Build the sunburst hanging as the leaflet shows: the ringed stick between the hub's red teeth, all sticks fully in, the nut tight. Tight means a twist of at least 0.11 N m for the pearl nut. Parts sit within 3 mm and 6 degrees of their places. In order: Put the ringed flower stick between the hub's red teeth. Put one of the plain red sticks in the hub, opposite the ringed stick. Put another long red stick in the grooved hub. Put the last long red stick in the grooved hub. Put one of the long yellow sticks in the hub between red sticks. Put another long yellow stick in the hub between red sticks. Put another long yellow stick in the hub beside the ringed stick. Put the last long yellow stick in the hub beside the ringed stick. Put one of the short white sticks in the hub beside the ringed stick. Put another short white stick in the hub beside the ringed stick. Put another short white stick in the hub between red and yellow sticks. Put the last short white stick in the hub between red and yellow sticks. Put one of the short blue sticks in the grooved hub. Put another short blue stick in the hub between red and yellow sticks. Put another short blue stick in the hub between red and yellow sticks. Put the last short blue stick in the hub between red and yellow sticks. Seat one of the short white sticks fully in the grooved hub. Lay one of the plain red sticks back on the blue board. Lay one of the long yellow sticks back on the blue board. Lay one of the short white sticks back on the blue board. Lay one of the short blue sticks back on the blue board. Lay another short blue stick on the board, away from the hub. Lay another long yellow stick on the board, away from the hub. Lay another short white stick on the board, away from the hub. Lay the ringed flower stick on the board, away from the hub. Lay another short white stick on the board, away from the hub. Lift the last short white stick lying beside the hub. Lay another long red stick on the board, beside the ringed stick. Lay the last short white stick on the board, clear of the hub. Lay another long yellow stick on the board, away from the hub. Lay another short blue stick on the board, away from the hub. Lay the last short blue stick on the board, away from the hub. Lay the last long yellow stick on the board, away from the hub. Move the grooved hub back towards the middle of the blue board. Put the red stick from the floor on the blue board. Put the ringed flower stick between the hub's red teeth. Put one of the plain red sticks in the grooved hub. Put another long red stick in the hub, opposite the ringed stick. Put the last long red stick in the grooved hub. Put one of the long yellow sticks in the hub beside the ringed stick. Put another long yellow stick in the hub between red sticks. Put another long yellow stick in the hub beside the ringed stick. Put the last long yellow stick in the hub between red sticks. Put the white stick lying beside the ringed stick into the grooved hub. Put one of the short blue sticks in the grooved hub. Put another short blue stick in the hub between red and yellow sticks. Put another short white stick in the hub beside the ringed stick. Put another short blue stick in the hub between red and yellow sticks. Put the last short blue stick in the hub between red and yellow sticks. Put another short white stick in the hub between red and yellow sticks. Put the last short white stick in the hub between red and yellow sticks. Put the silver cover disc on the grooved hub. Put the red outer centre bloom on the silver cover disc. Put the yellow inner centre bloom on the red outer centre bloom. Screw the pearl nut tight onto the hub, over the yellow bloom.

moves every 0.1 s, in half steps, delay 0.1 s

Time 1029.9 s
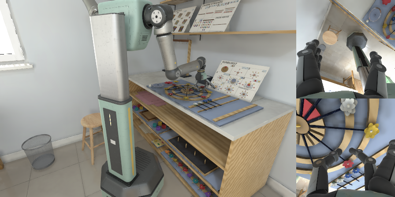C522 R616609554512599500599488502017t500482645i523602629m500517647r477603629e537562502 L445498640500600500585500447126t500576645i523426647m500426647r477426647e377424610

R529502378498450501500
R528506381498452501500
R525510394500458500500
R521510413500466500500
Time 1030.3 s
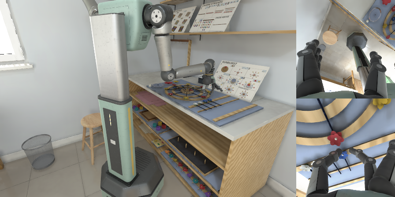C522 R621610532511599503593488534017t500482645i523602629m500517647r477603629e532562502 L445498640500600500585500447126t500576645i523426647m500426647r477426647e377424610

R514510439498476501500
R508512462498486501500
R504512480500492500500
hold
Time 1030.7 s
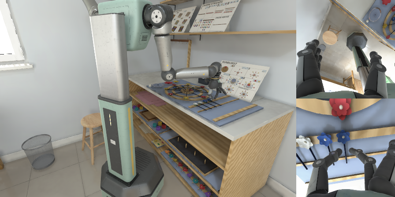C522 R624613520510599505587489549017t500482645i523602629m500517647r477603629e534562502 L445498640500600500585500447126t500576645i523426647m500426647r477426647e377424610

hold
hold
hold
R502512499t500502500m500498500
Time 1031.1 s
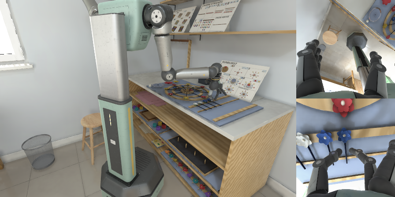C522 R624614520510599505586489549017t500482645i523602629m500517647r477603629e534562501 L445498640500600500585500447126t500576645i523426647m500426647r477426647e377424610

R502526499t500505500m500494500
R501528497
R501522497500500500500t500505500m500494500
R499512498t500505500m500494500
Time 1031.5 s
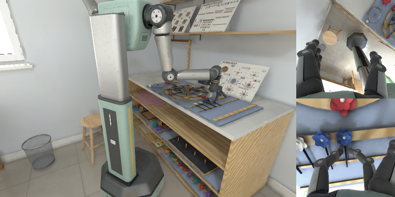C522 R625619520510599505586489549007t500486645i523602629m500511647r477603629e535562497 L445498640500600500585500447126t500576645i523426647m500426647r477426647e377424610

Rt500504500m500494499
Rt500504500m500494499
Rt500501499m500496498
Rt500504498i500497503m500492496r500497502
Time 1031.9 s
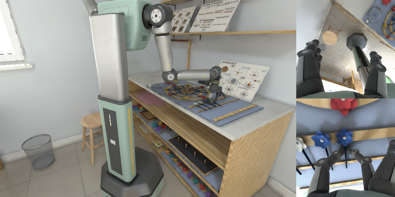C522 R625619520510599505586489549002t500489645i523602629m500508647r477603629e535562497 L445498640500600500585500447126t500576645i523426647m500426647r477426647e377424610

Rt500505498i500494505m500489495r500494505
Rt500505498i500494505m500490496r500494505
Ri500494505m500491496r500494505
Ri500494505r500494505
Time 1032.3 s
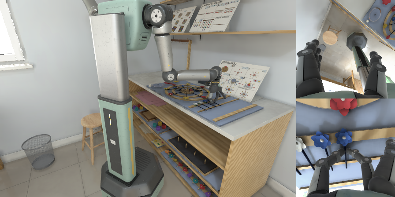C522 R625619520510599505586489549000t500489644i523597634m500507646r477597634e535562497 L445498640500600500585500447126t500576645i523426647m500426647r477426647e377424610

Ri500493505r500493505
R500500500t500505498i500493505r500493505
R500494500i500493504r500493504
R500484500i500493504r500493504
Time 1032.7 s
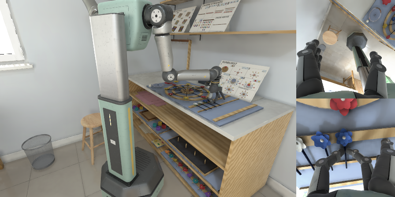C522 R625619520510599505586489549000t500489644i523589640m500507646r477589640e535562497 L445498640500600500585500447126t500576645i523426647m500426647r477426647e377424610

R500472500
R498466501500502500500i500494503r500494503
R496464506500512500500t500506498i500494503
R495468512500522500500
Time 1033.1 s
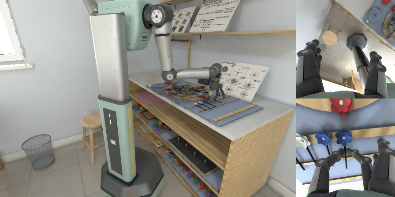C522 R625612521510599505588489546000t500489644i523582643m500507646r477582643e534562502 L445498640500600500585500447126t500576645i523426647m500426647r477426647e377424610

R492478520500536500500i500496502r500496502
R488486530500550500500
R486494538499564498500
R486496547499576498500
